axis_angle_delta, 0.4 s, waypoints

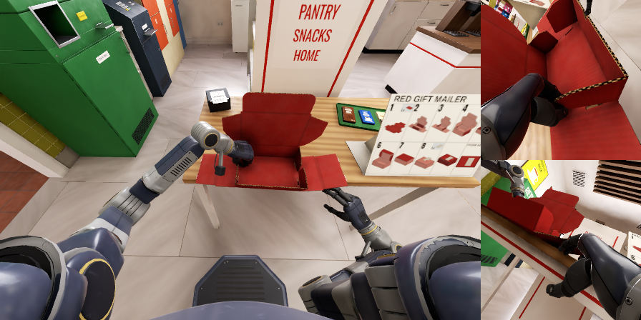R 368 -336 762, 73 50 -46, 38 26 89, 72, tips 15 3 124, 23 91 125, 7 90 125, -10 40 66, -22 39 60. L 494 -10 817, 21 2 -98, -16 99 -1, 0, tips 14 -38 124, 20 -51 124, 4 -51 125, -12 -52 121, -28 -51 109. Base. Head 0 52. Camera 105 0 1344, 62 0 -79, 0 -100 0

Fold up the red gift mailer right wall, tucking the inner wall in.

right position: 0.8 0.0 6.1; rotation: -0.36 0.47 0.80 9.3; gripper: 6.8; thumb: 0.0 0.2 0.0; index: 0.1 -0.3 0.0; middle: 0.0 -0.2 0.0; little: 0.0 0.0 0.0
left position: 0.0 0.1 -0.9; rotation: 0.67 0.74 -0.06 0.6; thumb: 0.2 -1.3 -0.4; index: 0.0 0.4 -0.1; middle: 0.1 0.5 -0.2; ring: 0.0 0.0 0.0; little: 0.0 0.0 0.0
base: 0.0 0.0 0.0
head: -0.1 -0.1
